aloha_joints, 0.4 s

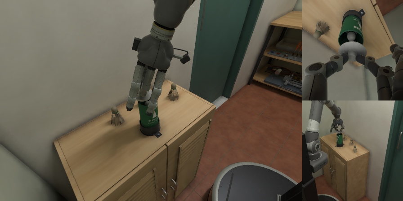R joints -13 22 4 108 -3 35 -118, 635 189 215, 31 17 -94, -50 87 0, 16, tips 0 -22 176, 30 94 176, 0 17 177, -30 95 176. Torso joints 764. Camera 375 523 515, 43 -63 -65, -85 -53 -6
[-0.221, 0.385, 0.072, 1.878, -0.050, 0.616, -2.053, 0.10, 0.000, -0.022, 0.176, 0.030, 0.094, 0.176, 0.000, 0.017, 0.177, -0.030, 0.095, 0.176, 0.764]

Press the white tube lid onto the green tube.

[-0.197, 0.371, 0.080, 1.917, -0.036, 0.599, -2.072, 0.01, 0.000, -0.018, 0.175, 0.030, 0.097, 0.175, 0.000, 0.012, 0.177, -0.030, 0.097, 0.175, 0.764]
